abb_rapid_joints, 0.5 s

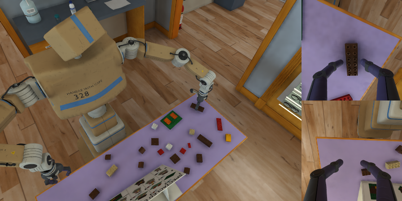R joints 111 53 -126 124 -67 -1 67, 312 -339 862, 0 0 -100, 0 100 0, 43, tips 0 -30 146, 0 30 147. L joints 75 57 -106 41 -62 16 14, 361 611 752, 0 -1 -100, -42 91 -1, 43, tips 0 30 146, 0 -29 147. Torso joints 485. Base. Camera 771 -146 1861, -47 37 -80, 60 80 2
T_ROB_R: MoveAbsJ [110.9,52.9,-125.7,123.9,-66.9,-1.3,67.1], vmax, fine, tool0;
T_ROB_R: g_MoveTo 43.5;
T_ROB_R: Set_thumb [0.0,-30.3,146.2];
T_ROB_R: Set_index [0.0,29.8,146.5];
T_ROB_L: MoveAbsJ [74.6,56.6,-106.4,40.7,-62.1,16.4,14.3], vmax, fine, tool0;
T_ROB_L: g_MoveTo 42.5;
T_ROB_L: Set_thumb [0.0,29.8,145.8];
T_ROB_L: Set_index [0.0,-29.4,146.7];
Set_torso [484.7];
Set_base [0.0,0.0,0.0];

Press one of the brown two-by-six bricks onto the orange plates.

T_ROB_R: g_MoveTo 43.8;
T_ROB_R: Set_thumb [0.0,-30.1,146.4];
T_ROB_R: Set_index [0.0,29.6,146.6];
T_ROB_L: MoveAbsJ [73.0,55.3,-106.7,38.4,-60.5,17.5,14.2], vmax, fine, tool0;
T_ROB_L: g_MoveTo 25.7;
T_ROB_L: Set_thumb [0.0,22.1,146.3];
T_ROB_L: Set_index [0.0,-19.2,147.0];
Set_base [-0.2,-0.2,0.0];
